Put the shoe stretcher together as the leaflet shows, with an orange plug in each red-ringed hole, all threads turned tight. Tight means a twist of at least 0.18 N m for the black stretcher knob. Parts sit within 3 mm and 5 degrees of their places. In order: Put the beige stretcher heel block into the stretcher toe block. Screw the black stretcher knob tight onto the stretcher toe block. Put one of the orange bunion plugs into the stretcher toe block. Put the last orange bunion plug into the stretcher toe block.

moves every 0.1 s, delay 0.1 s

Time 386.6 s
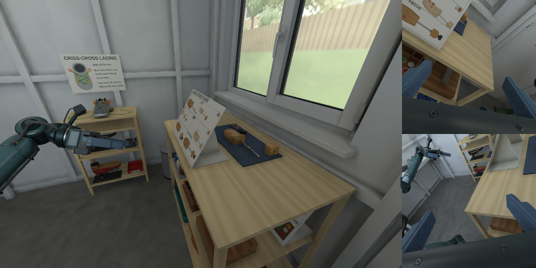C526 R579549289423532556563521575110e621592214 L441564357592533523536458417110e382577276 E512527

hold
R500498500 L500498500
R500494500e500494500 L500494500e500494500
R500488500e499488500 L500488500e500487500
R500482500e499482500 L500482500e500481500
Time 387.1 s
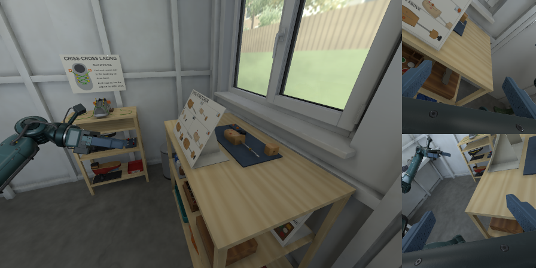C526 R579549289423532556563521575110e621593214 L441563356592533523536458417110e382578276 E512527

R500477500e501477500 L500477500e500478500
R500472500e503473501 L500472500e500475501
R500473500e502474501 L500472500e500475501
R500476500e501477500 L500476500e500477500
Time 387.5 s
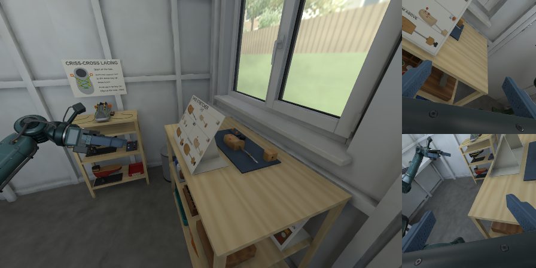C526 R579547289423532556563521575110e622592214 L441562356592533523536458417110e382578277 E512527

R500479500e500479500 L500479500e500479500
R500478500e500479500 L500479500e500479500
R500478500e500478500 L500478500e500478500
R500478500e500478500 L500478500e500478500
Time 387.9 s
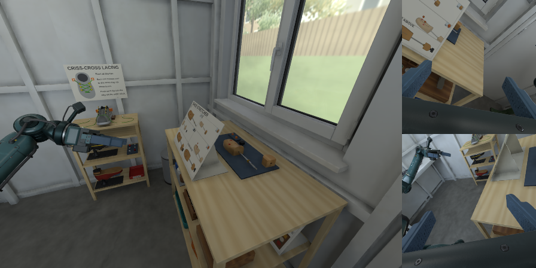C526 R579547289423532556563521575110e622592215 L441562356592533523536458417110e382578277 E512527

R500480500e499480499 L500480500e500479500
R500479500e500479500 L500479500e500478500
R500479500e500479500 L500479500e500478500
R500479500e500479500 L500479500e500479500
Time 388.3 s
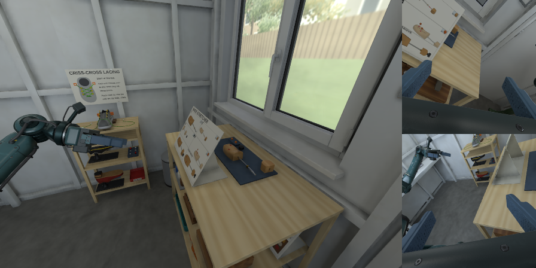C526 R579547289423532556563521575110e622592215 L441562356592533523536458417110e382578277 E512527

R500480500e499480500 L500480500e500480500
R500479500e500479500 L500479500e500479500
R500479500e500479500 L500479500e500479500
R500482500e498481499 L500482500e500480499
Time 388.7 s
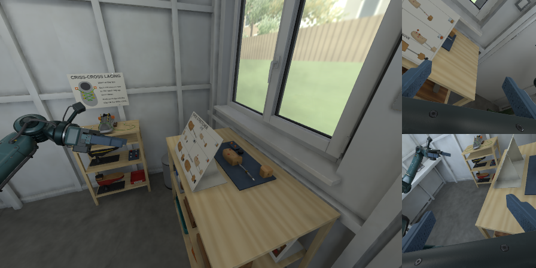C526 R579547289423532556563521575110e622592215 L441562356592533523536458417110e382577277 E512527

R500487500e496485498 L500487500e501483498
R500493500e497492499 L500493500e501490499
hold
hold
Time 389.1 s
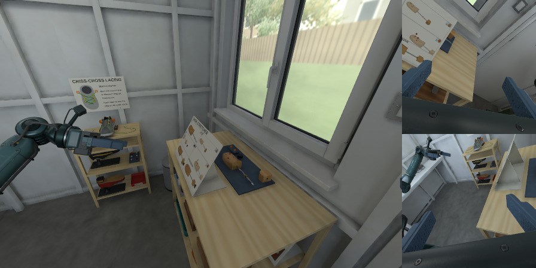C526 R579549289423532556563520575110e621592214 L441564357592533523536458417110e382577276 E512527

hold
hold
hold
B500498503
B500495512
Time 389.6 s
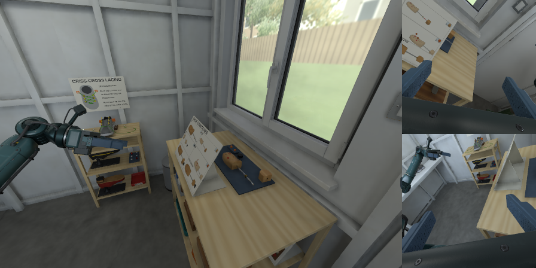C526 R579549289423532556563521575110e621592214 L441564356592533523536458417110e382577276 E512527

L500500500 B501489525
B502483537
B503477549
B503473559
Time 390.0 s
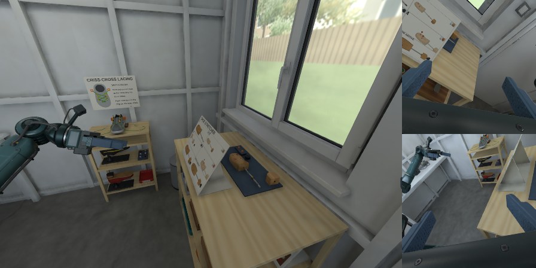C526 R579549289423532556563521575110e620592212 L441564356592533523536458417110e382577278 E512527

B504470567
B504467573
B505465578
B505464580
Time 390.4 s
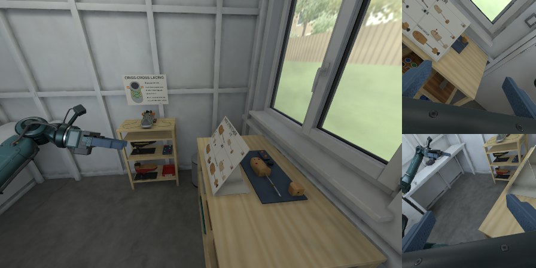C526 R579549289423532556563521575110e621592214 L441564357592533523536458417110e382577276 E512527

B505463581
B505464579
B505466575
B504469569
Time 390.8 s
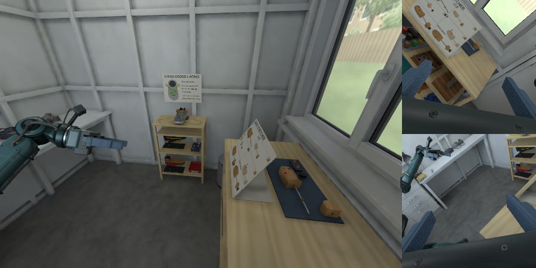C526 R579549289423532556563521575110e619592211 L441564357592533523536458417110e382577280 E512527

B503473561
B503477551
B502482541
B501487529
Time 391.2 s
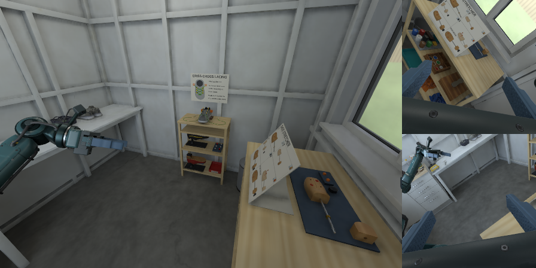C526 R579549289423532556563521575110e621592214 L441564357592533523536458417110e382577276 E512527

B500493516
hold
B500499502
B500499503
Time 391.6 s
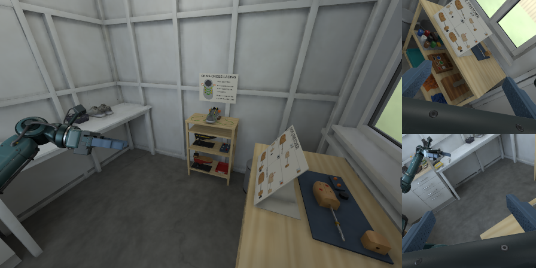C526 R579549289423532556563521575110e621592214 L441564357592533523536458417110e382577276 E512527

B500498505
B501497506
B501496508
B500495510
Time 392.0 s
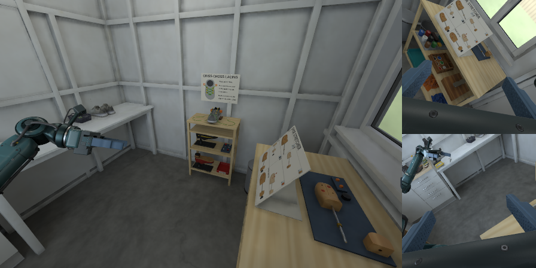C526 R579549289423532556563521575110e621592214 L441564357592533523536458417110e382577277 E512527

B500494512
B500494513
B501494514
B501493515
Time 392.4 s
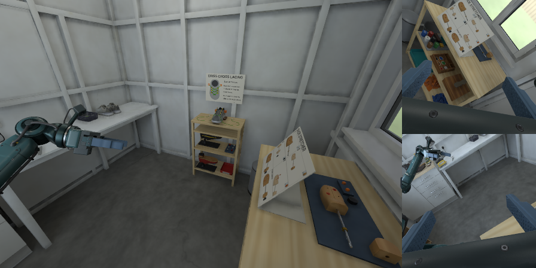C526 R579549289423532556563521575110e621592214 L441564357592533523536458417110e382577277 E512527

B501492516
B500492517
B500492518
B501492518
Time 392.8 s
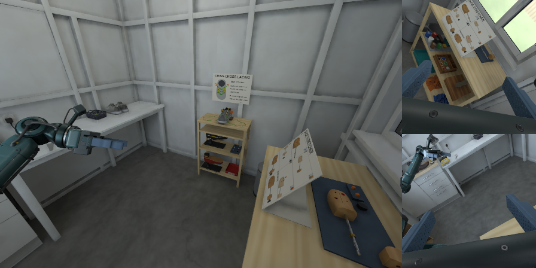C526 R579549289423532556563521575110e621592214 L441564357592533523536458417110e382577277 E512527

B501492518
B501492518
B500492519
B501492518
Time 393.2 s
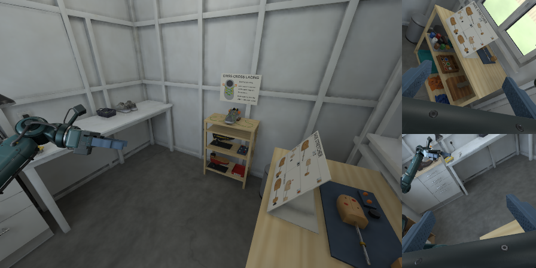C526 R579549289423532556563521575110e621592214 L441564357592533523536458417110e382577276 E512527

B501492518
B501492517
B500492516
B500493515
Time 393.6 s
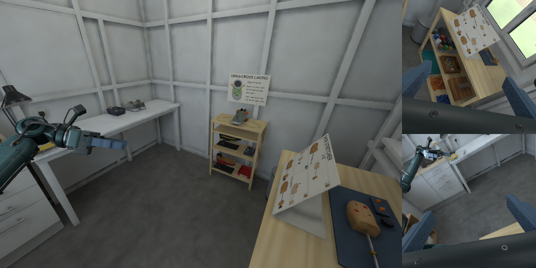C526 R579549289423532556563521575110e621592213 L441564356592533523536458417110e382577277 E512527

B500494515
B501494514
B501494512
B501495510
